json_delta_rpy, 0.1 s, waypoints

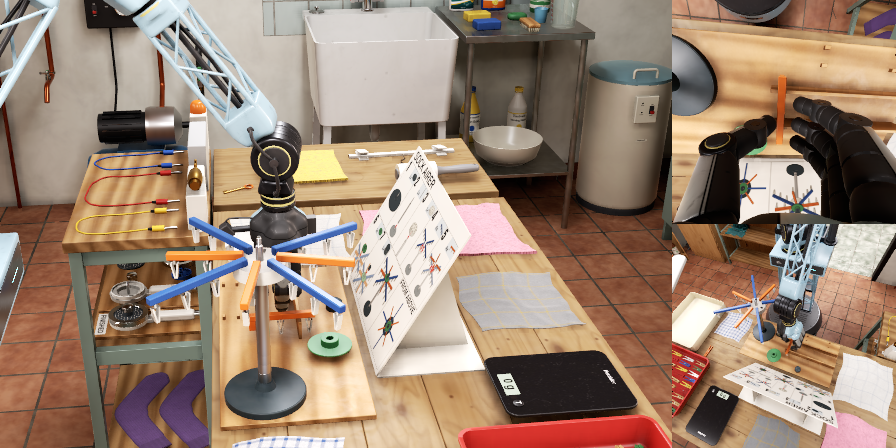R 621 176 898, 0 5 -100, 2 100 5, 19, tips 0 -23 176, 30 20 178, 0 20 178, -30 20 178. Camera 499 -1281 1714, 14 90 -42, 99 -15 0

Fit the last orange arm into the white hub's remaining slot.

{"arm": {"position": {"x": 0.1, "y": 0.0, "z": -19.3}, "rotation": {"roll": 0.5, "pitch": 0.1, "yaw": -0.7}, "grip": 0.12, "thumb": {"thumb_x": 0.0, "thumb_y": 0.1, "thumb_z": -0.1}, "index": {"index_x": 0.0, "index_y": -0.3, "index_z": -0.1}, "middle": {"middle_x": 0.0, "middle_y": -0.6, "middle_z": -0.1}, "ring": {"ring_x": 0.0, "ring_y": -0.4, "ring_z": 0.9}}}
